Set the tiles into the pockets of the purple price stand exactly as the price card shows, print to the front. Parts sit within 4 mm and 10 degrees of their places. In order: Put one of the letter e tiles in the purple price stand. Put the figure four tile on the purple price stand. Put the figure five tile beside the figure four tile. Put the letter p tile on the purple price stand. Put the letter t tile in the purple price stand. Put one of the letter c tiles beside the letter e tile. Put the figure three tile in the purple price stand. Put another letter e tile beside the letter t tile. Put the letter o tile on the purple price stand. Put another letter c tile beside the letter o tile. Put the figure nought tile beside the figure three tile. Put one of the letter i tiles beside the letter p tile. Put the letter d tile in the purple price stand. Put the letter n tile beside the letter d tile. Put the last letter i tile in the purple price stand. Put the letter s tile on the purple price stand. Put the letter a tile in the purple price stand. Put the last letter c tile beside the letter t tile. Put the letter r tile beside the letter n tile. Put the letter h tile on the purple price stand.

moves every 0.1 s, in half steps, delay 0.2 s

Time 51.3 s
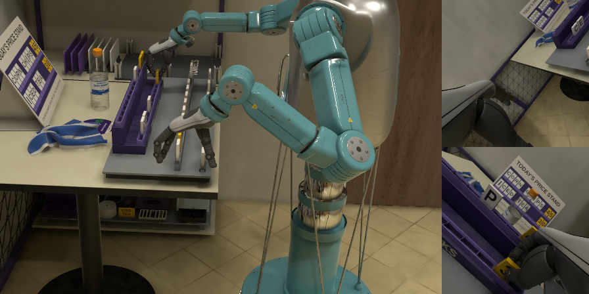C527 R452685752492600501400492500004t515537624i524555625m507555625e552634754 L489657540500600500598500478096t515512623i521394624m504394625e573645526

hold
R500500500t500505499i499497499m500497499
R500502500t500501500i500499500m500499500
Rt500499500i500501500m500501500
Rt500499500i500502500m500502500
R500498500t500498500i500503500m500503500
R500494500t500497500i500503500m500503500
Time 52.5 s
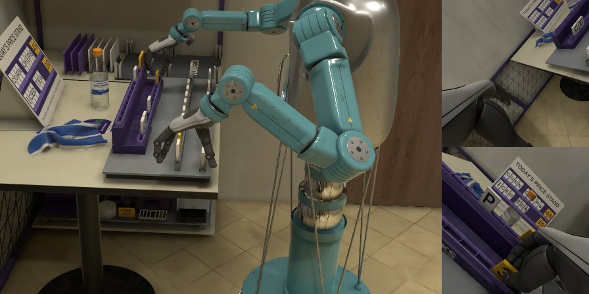C527 R453680752492600501400492500022t515528624i524565625m507566626e553632756 L489657540500600500598500478096t515512623i521394624m504394625e573645526

R582474529500500497500m499500499
R596488531
R597500533
R597512533498500499500
R594522533
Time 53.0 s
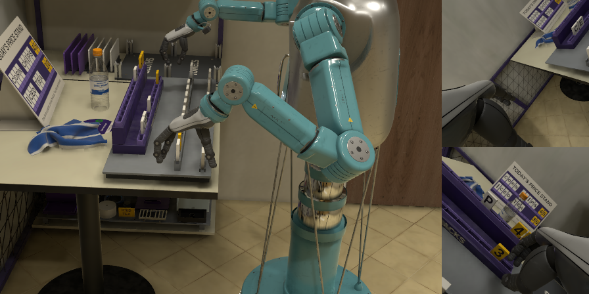C527 R474674759493600501400493500023t515528624i524566625m506566625e574625767 L489657540500600500598500478096t515512623i521394624m504394625e573645526

R591536531498502496500
R583544528
R562544520
R540536513
R519522508
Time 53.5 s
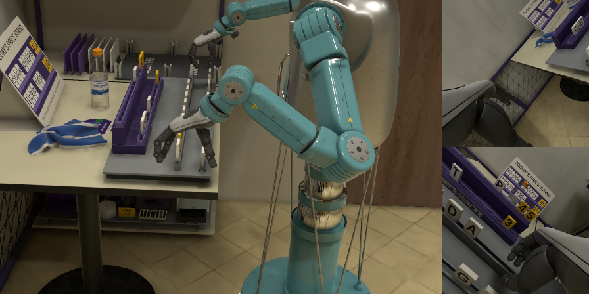C527 R496683767494600500400494501024t515528624i524566625m506566625e592614772 L489657540500600500598500478096t515512623i521394624m504394625e573645526

hold
R500500500
hold
R498502499t500503500i500497500m500498500
R498518499t500505500i500495500m500496500
R498532499t500505500i500495500
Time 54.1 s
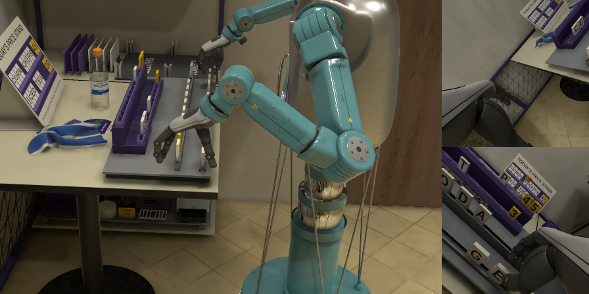C527 R499686768495600500400495501023t515528624i524566625m506566625e593613772 L489657540500600500598500478096t515512623i521394624m504394625e573645526

R500532497t500505500i500495500m500496500
R500522500t500505500i500495500m500496500
R500512500t500504500i500494500m500496500
R500506500t500505500i500494500m500496500
Rt500505500i500494500m500496500
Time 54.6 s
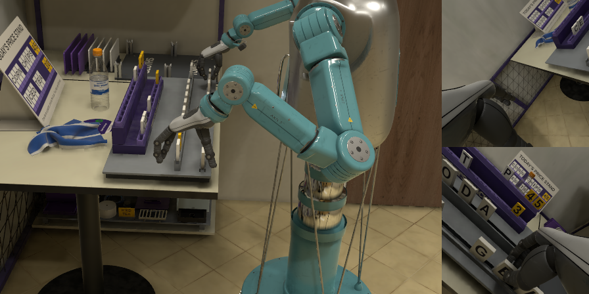C527 R499692767495600500400495501009t515535624i524558626m506560625e592617771 L489657540500600500598500478096t515512623i521394624m504394625e573645526

R500498500t500500499i500499499m500496500
R500482500t500499499i499500499m500495500
R498462499t501506499i499495499m500500499
R493436490t501511498i499494499m500499499
R485420477t501515496i499492498m500498498
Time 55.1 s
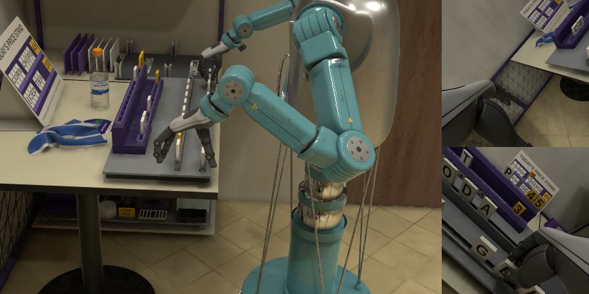C527 R499690767495600500400495501006t515534625i524556626m506555626e592615772 L489657540500600500598500478096t515512623i521394624m504394625e573645526

R467420454m500495497e485490504
R452430434i498493497
R440446418
R437460413m499495498
R433474408
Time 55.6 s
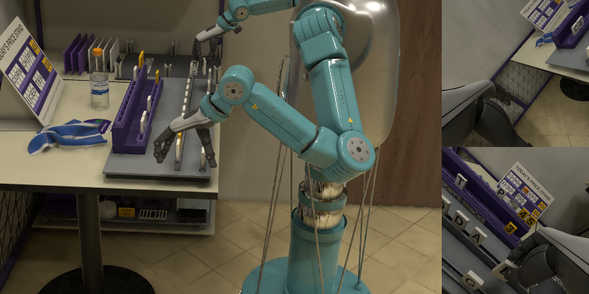C527 R491671756495600500400495501003t514537625i525554626m507557625e586616772 L489657540500600500598500478096t515512623i521394624m504394625e573645525

R431482407
R433490405
R433496405
R433502405
R433506405
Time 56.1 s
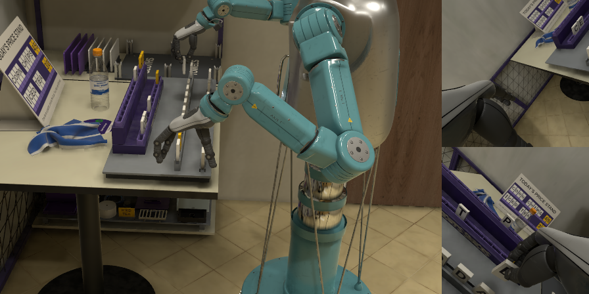C527 R471666729495600500400495501003t514537625i525554626m506557625e562632761 L489657540500600500598500478096t515512623i521394624m504394625e573645525

R434510406e419518435
R435514409e424512434
R444516423
R457516440t503512496
R477508467
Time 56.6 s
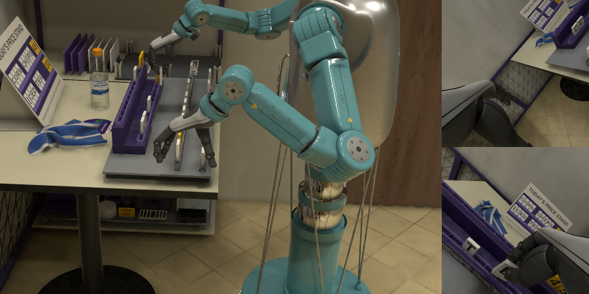C527 R454669705495600500400495501003t514537625i525554626m506557625e542637743 L489658540500600500598500478096t515512623i521394624m504394625e573645525

hold
R500500500
hold
R500506500500502500500
R500536500497514500500
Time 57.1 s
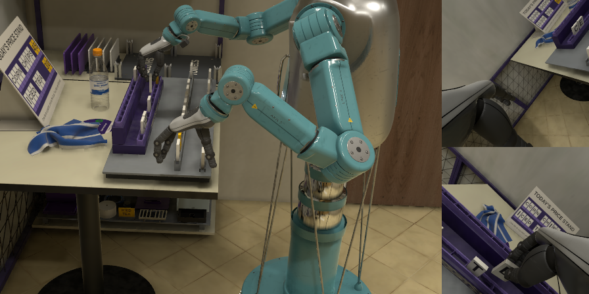C527 R451670701495600500400495501004t514537625i525554626m506557625e539637740 L489657540500600500598500478096t515512623i521394624m504394625e573645525

R500566500497526500500
R501566498498520499500
R501548498500508500500
R500530500
R499520502
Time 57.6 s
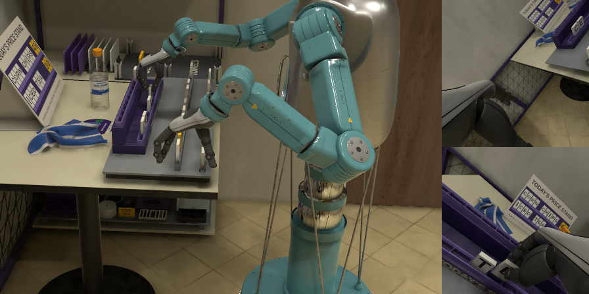C527 R452682700495600499401495515004t514537625i525554626m506557625e541643735 L489657540500600500598500478096t515512623i521394624m504394625e573645525

R500510500
hold
hold
hold
R500502500t502506498i499496499m500497499
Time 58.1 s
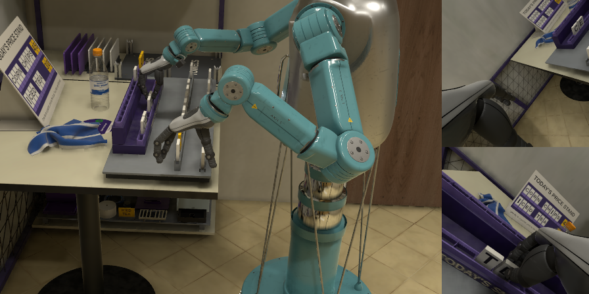C527 R451685701495600499401495515004t514537625i525554626m506557625e541644735 L489657540500600500598500478096t515512623i521394624m504394625e573645525

Rt499500500i500499500m500499500
Rt500499500i500501500m500501500
Rt500499500i500502500m500502500
R500500500t500498500i500503500m500503500
R500494500t500498500i500503500m500503500
R500482500t501492499i499510499m500508500
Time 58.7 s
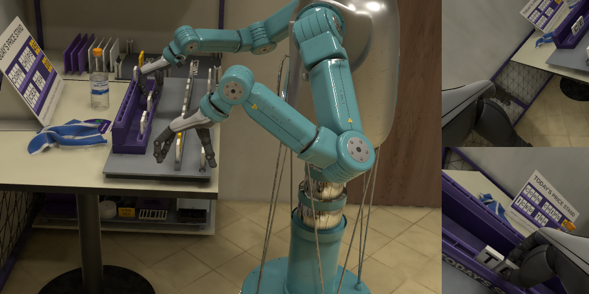C527 R452685701495600499401495515008t514535625i525556626m506559625e541644735 L489657540500600500598500478096t515512623i521394624m504394625e573645525

R502472501i499510500
R515466503500496500500t501495500i499507500m500504500
R535466510500494500500
R562476517500492500500e541494549
R585492522500490500500i500500499
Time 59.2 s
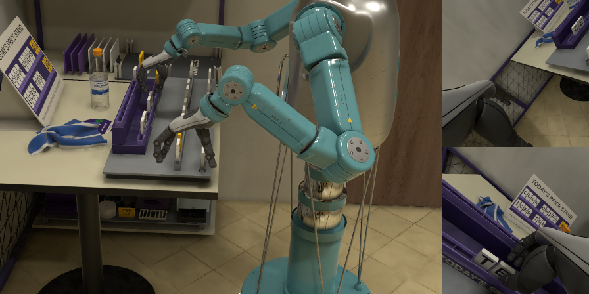C527 R455678701494600499401495512024t515528624i524566626m506566625e543643739 L489657540500600500598500478096t515512623i521394624m504394625e573645525

R594506523501488498500
R593516522501488498500
R574518516501490498500
R551516512500494500500
R525508506
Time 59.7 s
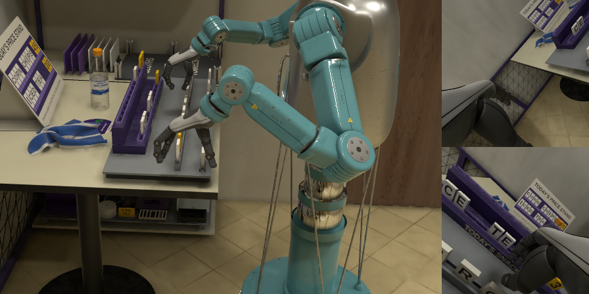C527 R477679707494600500400494503024t515528625i524566625m506566625e561642752 L489657540500600500598500478096t515512623i521394624m504394625e573645525

hold
hold
hold
R499520502t500506499i500496500m500495500
R499536502
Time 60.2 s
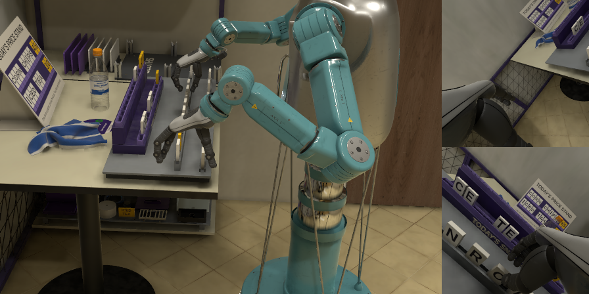C527 R480680708494600500400494502024t515528625i524566625m506566625e564642754 L489657540500600500598500478096t515512623i521394624m504394625e573645525

R500536500t500506500m500495500
R500524500i500496500m500495500
R501512498t500503500i500496500m500495500
Rt500504500i500496500m500495500
R500502500t500505500i500496500m500495500
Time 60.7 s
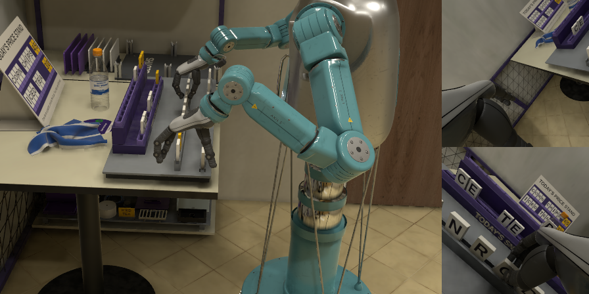C527 R480687708494600500400494502009t515535624i524559625m506557625e565644753 L489657540500600500598500478096t515512623i521394624m504394625e573645525

R500498500t500502500i500496500m500495500
R500482500t500499499i500496500m500500499
R498462499t500502499i500499500m500498499
R495446494t500508498m500497498e480480508
R488436486t501512497i499499499m500495498
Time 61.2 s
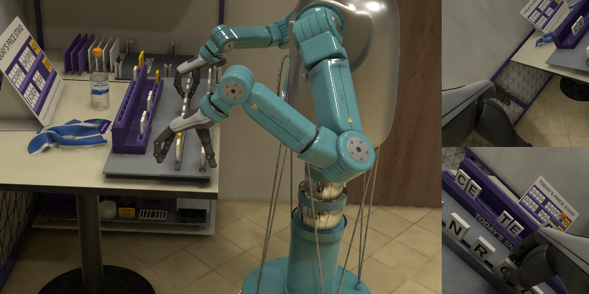C527 R480682708494600500400494502006t515535624i524556625m506555625e565643753 L489657540500600500598500478096t515512623i521394624m504394625e573645525

R473430466t501514496i499496498m500494497
R458426445t501512497i499495498
R445434429
R440444423
R436454417
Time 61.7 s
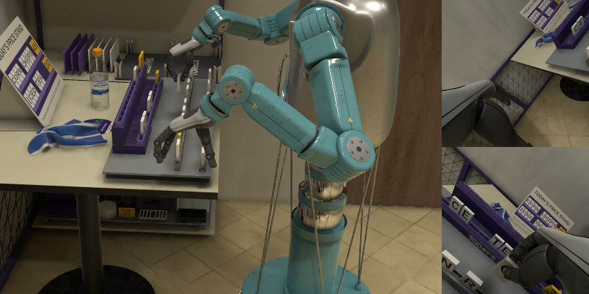C527 R472666697494600499400494502004t516537625i524557625m507555625e549640747 L489657540500600500598500478096t515512623i521394624m504394625e573645525

R434462416
R434468414
R432474412e430466418
R431478411502498501500
R431484411
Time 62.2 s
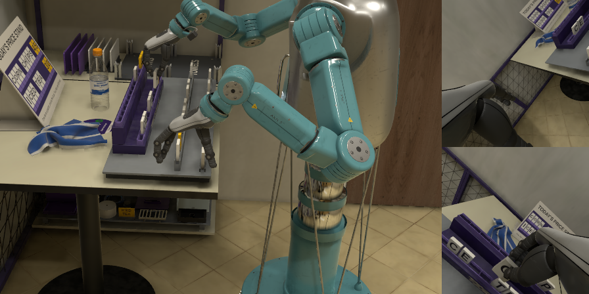C527 R455656674495600500400495502004t516538625i524557625m507555625e528634725 L489657540500600500598500478096t515512623i521394624m504394625e573645525

R431492411
R434500414e460446415
R449510434e471448440
R465514460e483464461
R483512483e493484483
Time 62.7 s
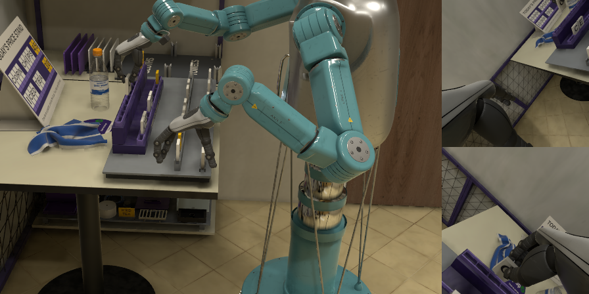C527 R438654652495600501400495501004t516538625i524557625m507555625e516622703 L489658540500600500598500478096t515512623i521394624m504394625e573645525

hold
R500502500
hold
hold
hold
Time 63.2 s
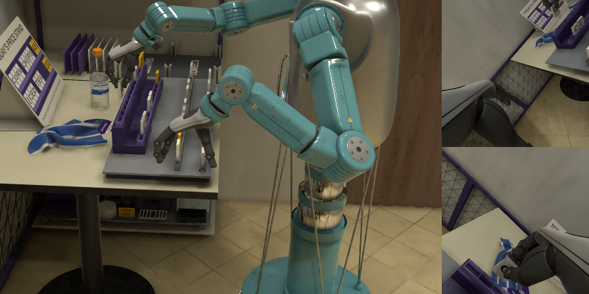C527 R436656650495600500400495501004t516538625i524557625m507555625e515620700 L489657540500600500598500478096t515512623i521394624m504394625e573645525

R500536500496492499500e502506514
R502568501494484498500e505510523
R500568503497488498500e504508518
R499546502e500500507
R501530498e499498502
R500518500e500496503
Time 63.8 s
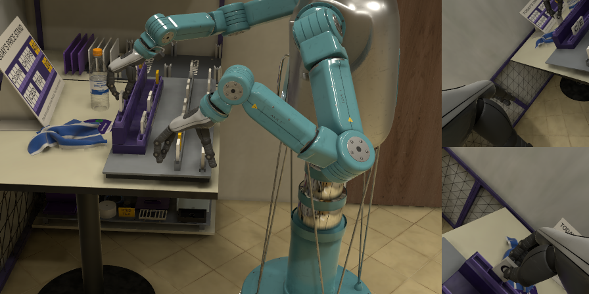C527 R436668650496600497400496493004t516538625i524557625m507555625e516621703 L489658540500600500598500478096t515512623i521394624m504394625e573645525

R500510500
R500504500498500499500
hold
hold
Rt500508497i499496499m499496499
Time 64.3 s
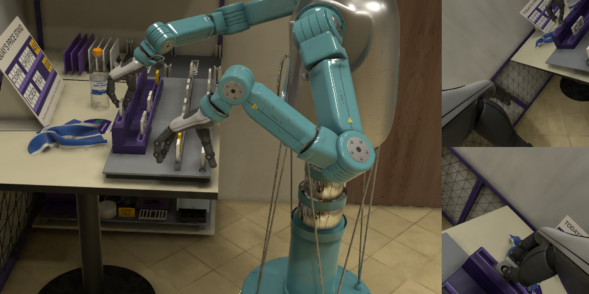C527 R436671650496600497400496493004t516538625i524557625m507555625e516621703 L489657540500600500598500478096t515512623i521394624m504394625e573645525

R500502500t500503499i500499499m500499499e498492503
Rt500499500i500501500m500501500
Rt500499500
R499498502t500498500i500502500m500502500
R499494502t500498500i500503500m500502500e498488503
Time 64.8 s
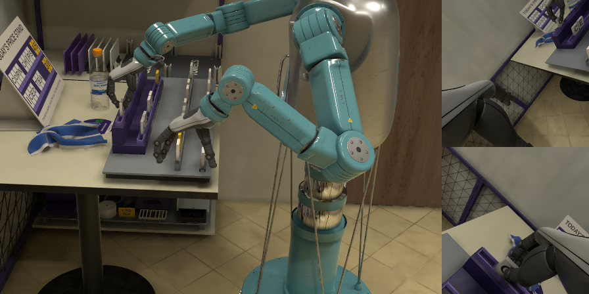C527 R436671650496600497400496493006t516536625i524558625m507556626e515620704 L489657540500600500598500478096t515512623i521394624m504394625e573645525

R500482500t500494500i500506500m500506500e494474508
R504472498t500492500i500508500m500509500e493468510
R515464489i500505500e495472511
R533462474502502501500
R559478456502504501500t500499499
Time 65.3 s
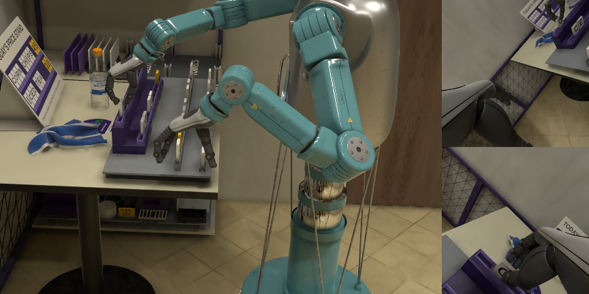C527 R437667649496600497400496494020t515529625i524565625m507564626e514614706 L489657540500600500598500478096t515512623i521394624m504394625e573645526

R578496443502504501500
R584518437501504498500m499500500
R583534436501504498500e503522472
R581544438503504500500e507534466
R580548439502504501500
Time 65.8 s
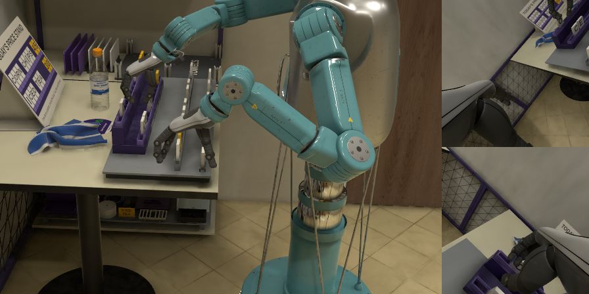C527 R456667635495600498400495497024t515528624i524566625m506567626e514617703 L489657540500600500598500478096t515512623i521394624m504394625e573645526

R580550439500504500500
R576548441502504501500e520546451
R561538453503504500500e524546456
R543526467e520534468
R522512483
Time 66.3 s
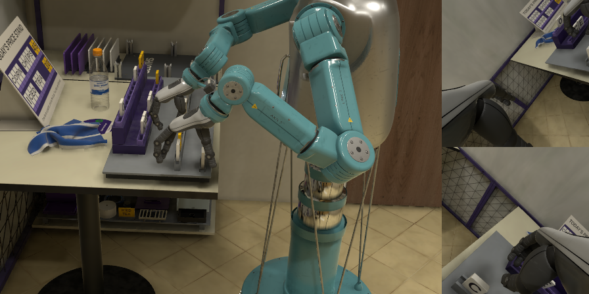C527 R475678621494600500400494500024t515527624i524566625m506567626e519629692 L489657540500600500598500478096t515512623i521394624m504394625e573645525

hold
R500500500
hold
R500504500t500501500i500498500m500497499
R500518500t500504500i500496500m500494499
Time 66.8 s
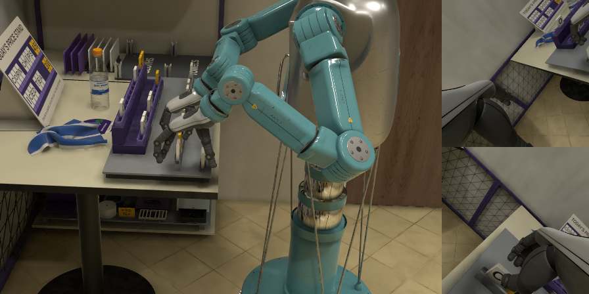C527 R479680618495600500400495501024t515527624i524566625m506567626e521631690 L489657540500600500598500478096t515512623i521394624m504394625e573645526

R500534500i500496500m500495500e512524497
R501532498i500495500m500496500e518530496
R501522498t500503500i500495500m500496500e515524496
R500512500t500503500i500495500m500495500
Rt500503500i500495500m500495500
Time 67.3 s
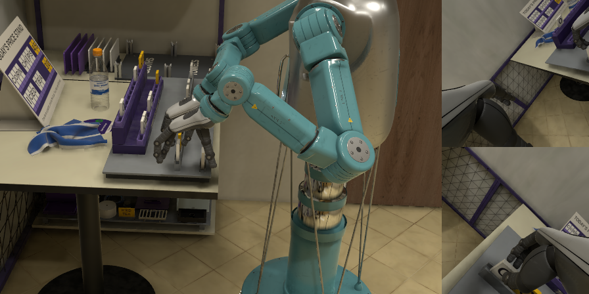C527 R479686618495600500400495501015t516531624i524561625m506561625e523636689 L489657540500600500598500478096t515512623i521394624m504394625e573645525

Rt499503500i500495500m500495500
R500498500t499503500i500495500m500495500
R500482500t500499500i500494500m500495500
R496464502t500503499i499499499m500499499
R481454509t501508497i499498498m500499498
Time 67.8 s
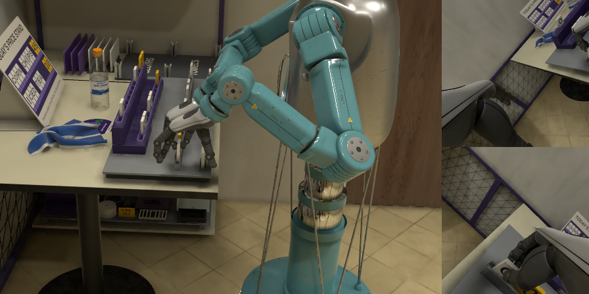C527 R479687618495600500400495501006t515534624i524554626m506554626e523636689 L489657540500600500598500478096t515512623i521394624m504394625e573645525

R464454519t501513496i499498498m500498498e480466515
R445448529t501511497m500497498e473456520
R430442536i499495499m500496498e474450523
R423440539m500495498e474442523
R420440539i498495498e473430520
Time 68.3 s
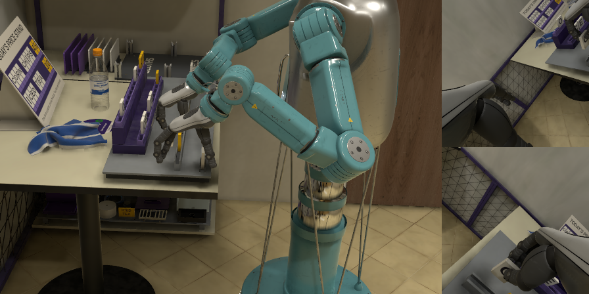C527 R470674622495600500400495501004t515536624i524554625m506555625e518627693 L489658540500600500598500478096t515512623i521394624m504394625e573645525

R419442541e478434517
R418446542e482434512
R415452543e488446503
R415462543e493462493
R434482534
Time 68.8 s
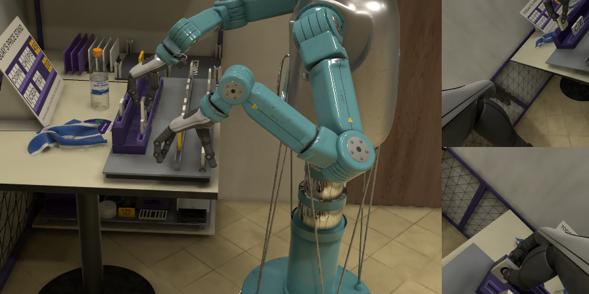C527 R449659633495600500400495501004t515535624i523554625m507554625e513610696 L489657540500600500598500478096t515512623i521394624m504394625e573645526

R454498523
R476506513
hold
R500502500
hold
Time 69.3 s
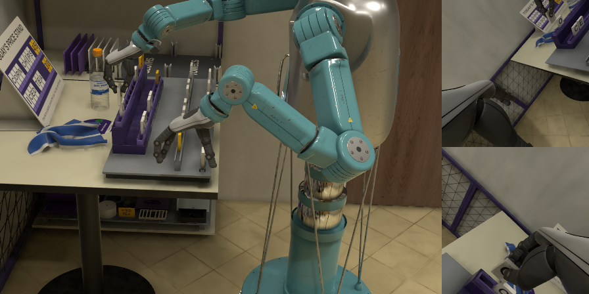C527 R436656640495600500400495501004t515535624i523554625m507554625e512607694 L489657540500600500598500478096t515512623i521394624m504394625e573645526

R500506500
R501536498500502503500
R500566497501502506500
R500566497
R500546500
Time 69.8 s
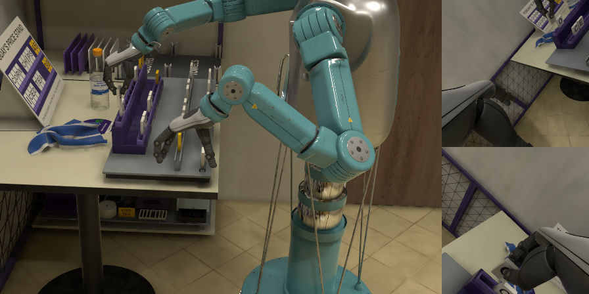C527 R436661639494600500400494502004t515535624i523554625m507554625e513612693 L489657540500600500598500478096t515512623i521394624m504394625e573645526

R500530500
R500520500
R500510500
hold
hold
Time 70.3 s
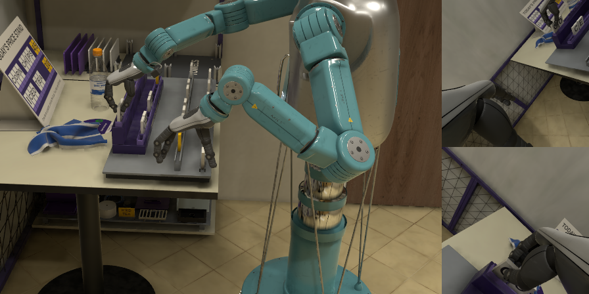C527 R436671639492600501400492502004t515535624i523554625m507554625e514616691 L489657540500600500598500478096t515512623i521394624m504394625e573645525

R500500500t501507498i500497499m499496498
R500502500t500502500i500499500m500499500
Rt500499500i500501500m500501500
Rt500499500
R500498500t500498500i500502500m500502500
R500494500t500498500i500503500m500503500
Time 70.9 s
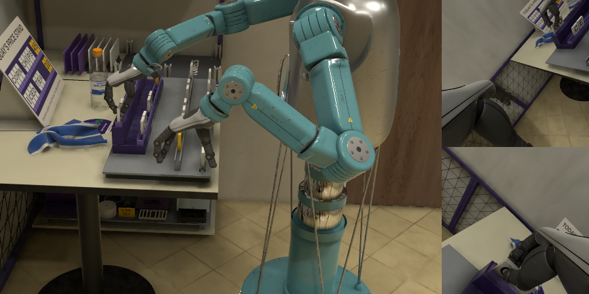C527 R436671639492600501400492502007t515534624i524555626m507555625e514616691 L489657540500600500598500478096t515512623i521394624m504394625e573645526

R500482500t500494500i500507500m500507500
R503472500t500494500i500509500m500510500
R522458496t500496500m500508500e493478527
R547456492e493478541
R577480489
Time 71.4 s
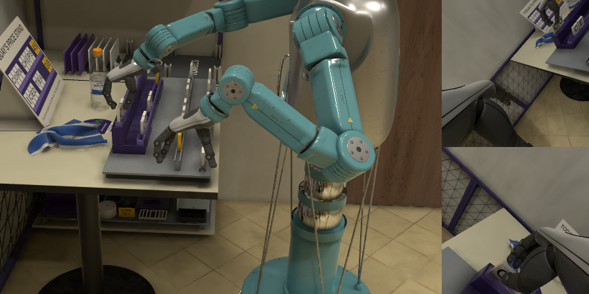C527 R437666639492600501400492502022t515528624i524564625m507565625e513613694 L489658540500600500598500478096t515512623i521394624m504394625e573645526

R598512487500500497500
R606538485
R606550485e513536524
R602558484500500497500e514538515
R596560485e514540508
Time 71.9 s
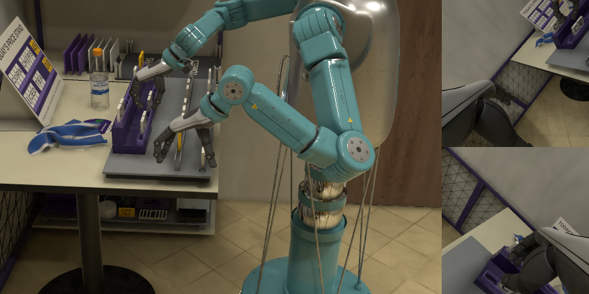C527 R464670635493600500400493502024t515527624i524566626m507566625e515618704 L489657540500600500598500478096t515512623i521394624m504394625e573645525

R577552489
R553538491500500497500
R528520495
hold
R500502500
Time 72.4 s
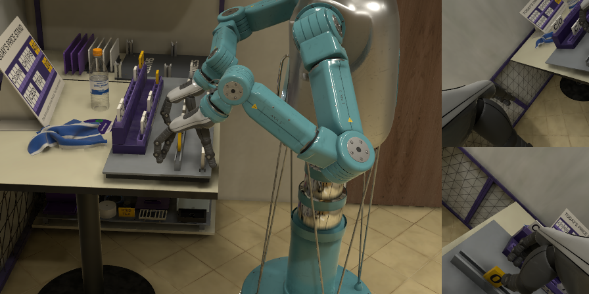C527 R479680633494600500400494502024t515527624i524566626m507566625e518626705 L489657540500600500598500478096t515512623i521394624m504394625e573645525

hold
hold
hold
R500518500t500505500i500494500m500495500
R501534498
R501532498i500494500m500495500e515530496
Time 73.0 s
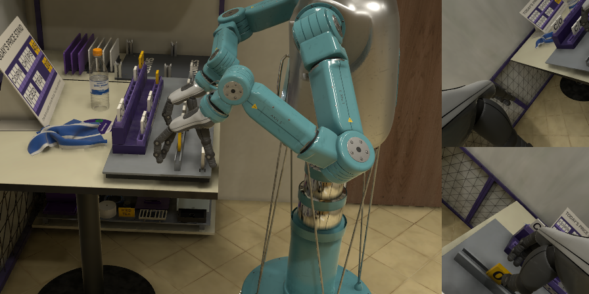C527 R479681633494600500400494502023t515528624i524566626m507566625e518627705 L489657540500600500598500478096t515512623i521394624m504394625e573645525

R498520499t500504500i500494500m500494500e514528498
R500512500i500494500m500495500e508516499
R500506500t500504501i500494500m500494500
Rt500504500i500494499m500494499
R500498500t500499500i500498500m500494500
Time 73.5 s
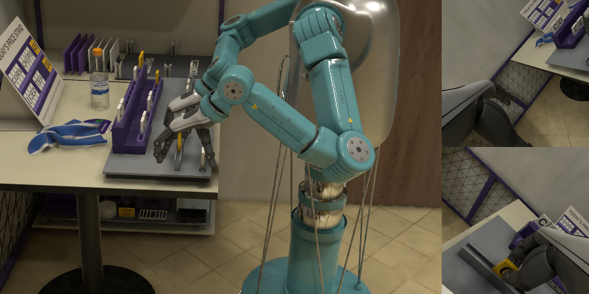C527 R479687633494600500400494502007t515534624i524555626m507557626e521632704 L489657540500600500598500478096t515512623i521394624m504394625e573645525

R500482500t500504499i500497499m500499499
R499462502t500509497i499496498m499499498
R499446504t501514496i499495498m499498498
R497438515m499496498
R492430539i498495498m500495498
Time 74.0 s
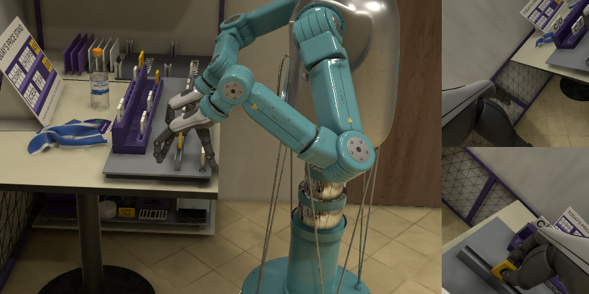C527 R479682633494600500400494502005t515535625i524553625m507555625e519629705 L489657540500600500598500478096t515512623i521394624m504394625e573645525

R486426564i498494498e492456563
R483436586
R482450598
R480466604
R478476607e534474590
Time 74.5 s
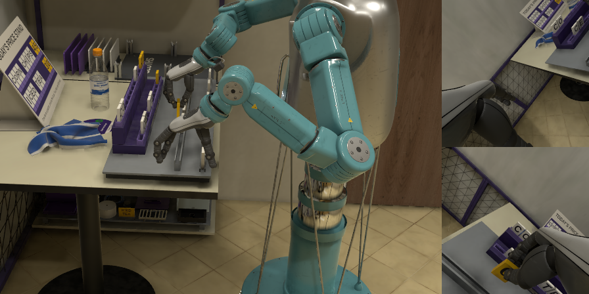C527 R476663651494600500400494502004t515536624i524554626m507555625e519620722 L489657540500600500598500478096t515512623i521394624m504394625e573645526

R477486609e539476587
R478490610e545480581
R478496610e551484576
R478498610e553484567
R478502610e555486561
